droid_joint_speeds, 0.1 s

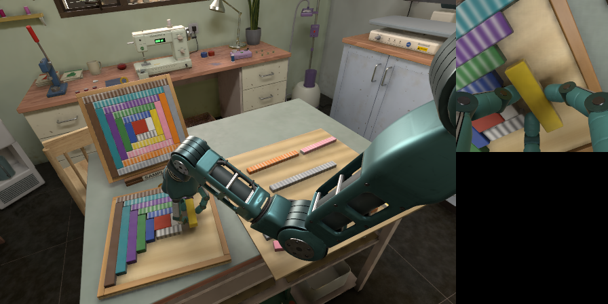R joints -22 19 102 -11 -82 -165, 507 154 47, 0 0 -100, -100 -8 0, 30, tips 0 -23 152, 21 12 152, -20 12 151. Torso joints 651. Base. Camera 73 330 583, 64 -48 -60, -64 -76 -7

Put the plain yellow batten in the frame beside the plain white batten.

[-0.01, -0.05, -0.13, -0.04, 0.16, 0.07, 0.90, 0.000, 0.000, 0.000, 0.000, 0.000, 0.000, 0.000, 0.000, 0.000, 0.000, 0.000, 0.000, 0.00]
